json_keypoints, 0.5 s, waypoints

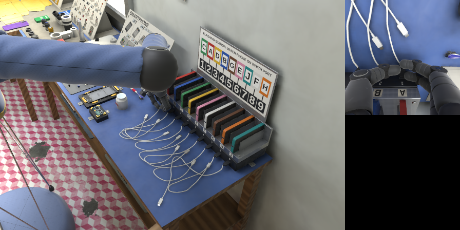R 770 -236 26, 19 5 -98, 2 100 6, 2, tips 0 -16 159, 15 3 160, -15 15 161. Base. Camera 107 -1206 1001, 45 60 -66, 81 -59 1
{"arm": {"points": [747.0, -242.1, 143.5, 769.4, -246.8, 25.2, 770.0, -224.8, 26.5], "thumb": [0.0, -15.6, 159.3], "index": [15.2, 3.0, 159.7], "middle": [-15.2, 15.1, 160.9]}, "base": [0.0, 0.0, 0.000]}

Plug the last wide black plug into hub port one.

{"arm": {"points": [734.4, -224.1, 137.1, 741.7, -232.5, 17.2, 743.4, -212.5, 17.6], "thumb": [0.0, -5.8, 153.3], "index": [15.2, -2.6, 156.3], "middle": [-15.2, 6.7, 156.6]}, "base": [0.1, 0.0, 0.000]}
